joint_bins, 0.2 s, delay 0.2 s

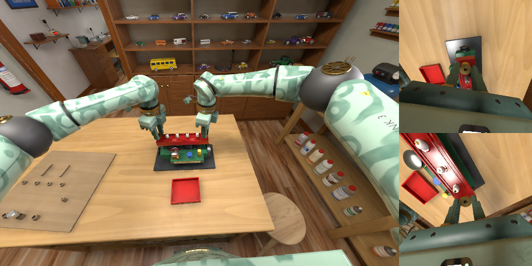R joints 102 11 -112 73 -102 87 -35, 530 -57 176, -1 0 -100, 92 -38 -1, 27. L joints 84 27 -83 80 116 -111 157, 534 144 175, 0 0 -100, 93 -38 0, 27. Torso joints 392. Base. Camera 129 -5 591, 69 -5 -72, -7 -100 0

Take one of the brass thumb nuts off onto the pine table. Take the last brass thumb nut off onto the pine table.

128 128 128 128 128 128 128 0 128 129 128 128 128 128 128 1 128 128 128 128
